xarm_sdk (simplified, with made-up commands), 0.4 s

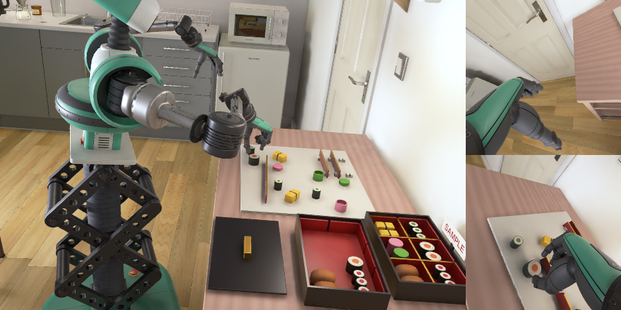R 480 -91 68, 0 0 -100, 96 26 0, 26, tips 15 19 124, 15 75 126, 7 43 74, -10 41 66, -22 39 60. L 423 339 211, 0 0 -100, -98 -18 0, 96, tips 15 12 123, 21 -106 124, 4 -106 125, -13 -107 122, -28 -104 102. Base. Camera -73 -1354 689, 32 85 -43, 95 -32 7
right.set_servo_cartesian([480.0, -90.5, 68.4, 179.9, 0.0, 105.3])
right.set_gripper_position(228)
right.move_thumb(14.9, 18.6, 124.2)
right.move_index(15.2, 75.4, 125.7)
right.move_middle(6.6, 43.4, 74.5)
right.move_ring(-10.2, 40.7, 65.6)
right.move_little(-21.6, 38.9, 59.6)
left.set_servo_cartesian([423.2, 338.6, 211.2, -179.7, 0.2, -79.8])
left.set_gripper_position(850)
left.move_thumb(15.1, 12.0, 123.1)
left.move_index(21.1, -105.7, 124.2)
left.move_middle(4.0, -106.2, 125.3)
left.move_ring(-12.5, -106.9, 121.5)
left.move_little(-28.1, -104.4, 102.2)
base.move(0.0, 0.0, 0.0)

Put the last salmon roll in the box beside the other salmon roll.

right.set_servo_cartesian([479.7, -90.9, 41.1, 179.9, 0.0, 105.3])
right.set_gripper_position(274)
right.move_thumb(14.9, 14.6, 124.2)
right.move_index(15.2, 78.5, 125.7)
right.move_middle(6.6, 43.5, 74.6)
right.move_ring(-10.3, 40.7, 65.6)
right.move_little(-21.3, 38.9, 59.7)
left.set_servo_cartesian([423.1, 338.5, 211.3, -179.7, 0.2, -79.8])
base.move(-0.1, -0.1, 0.0)
